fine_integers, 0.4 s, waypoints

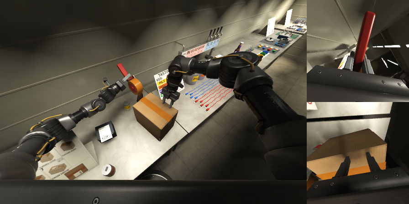R 570 -93 232, -15 14 -98, -68 -73 0, 48. L 740 181 343, 82 -56 15, -48 -51 71, 22. Base. Head 0 50. Camera 125 1 786, 64 0 -77, 0 -100 0
56956,-9327,23224,-28366,11213,2948,4812,74030,18106,34347,15792,1630,14005,2188,0,0,0,14,8728

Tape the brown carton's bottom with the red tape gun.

56938,-9293,22427,-28407,11037,3000,4811,75544,19466,32017,15380,4337,11510,0,-2,0,0,-7,8728
